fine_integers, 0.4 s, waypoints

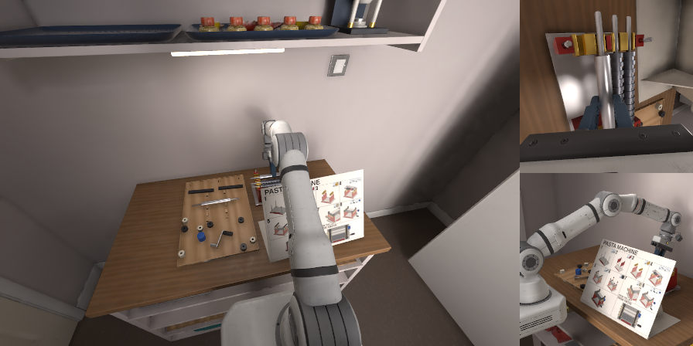R 677 -58 980, -47 -1 -88, -88 -2 47, 21. Base. Camera 6 135 1608, 73 -14 -67, -18 -98 0
67657,-5824,98025,19681,-19276,-4773,2125,0,0,0

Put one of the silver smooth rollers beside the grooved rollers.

67689,-5824,97192,19678,-19317,-4692,24,8,3,-3
